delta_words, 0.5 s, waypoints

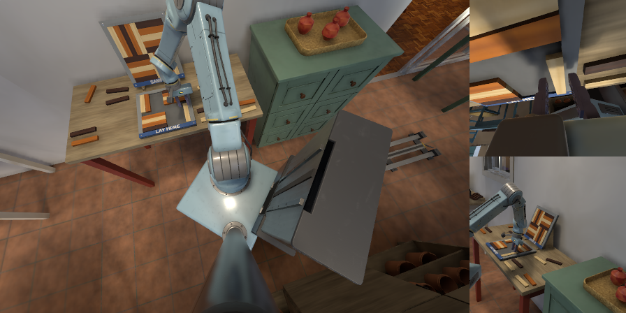R -272 636 535, 7 97 -25, 96 0 27, 30. Camera 686, 0 93 37, 100 0 0

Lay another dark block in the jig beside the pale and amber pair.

R left 177 up 32 near 44 tipaway 4 cw 33
